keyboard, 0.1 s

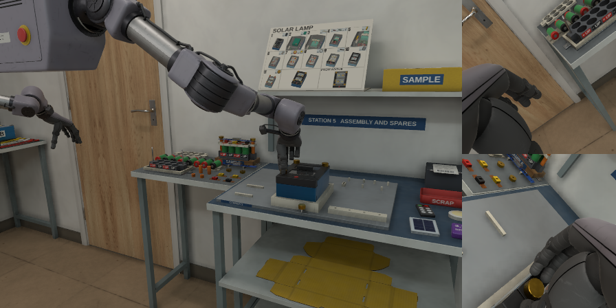R 163 323 1111, -1 100 0, 11 0 99, 29, tips 15 25 124, 22 69 125, 5 69 125, -11 40 65, -27 38 59. L -690 273 1410, 0 100 0, -48 0 -88, 96, tips 15 12 123, 26 -105 124, 5 -106 125, -16 -106 122, -40 -102 103. Base. Camera 451, -1 23 97, 100 3 0

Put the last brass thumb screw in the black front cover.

R> r2 e1 z2 thumb 0 -2 0 index 0 2 0 middle 0 2 0
